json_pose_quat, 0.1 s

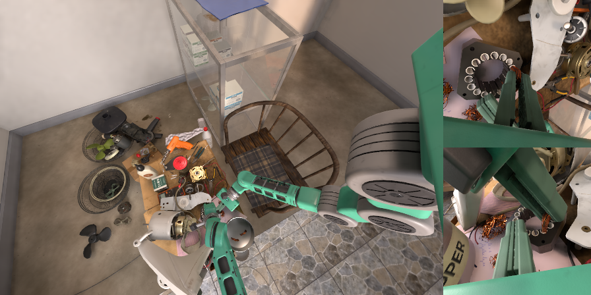R 265 -38 32, 37 88 -30, 92 -38 1, 0. L 311 -64 36, 39 -30 -87, 42 -78 46, 7. Base. Camera 224 -56 859, 16 -38 -91, -92 -39 0
{"right": {"position": [0.265, -0.038, 0.032], "rotation": [0.328, -0.669, -0.449, -0.493], "gripper": 0.000}, "left": {"position": [0.311, -0.064, 0.036], "rotation": [0.206, 0.931, 0.257, 0.155], "gripper": 0.007}, "base": [0.000, 0.000, 0.000]}

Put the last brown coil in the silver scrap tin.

{"right": {"position": [0.259, -0.037, 0.025], "rotation": [0.328, -0.673, -0.450, -0.486]}, "left": {"position": [0.311, -0.064, 0.053], "rotation": [0.210, 0.930, 0.258, 0.154], "gripper": 0.000}}
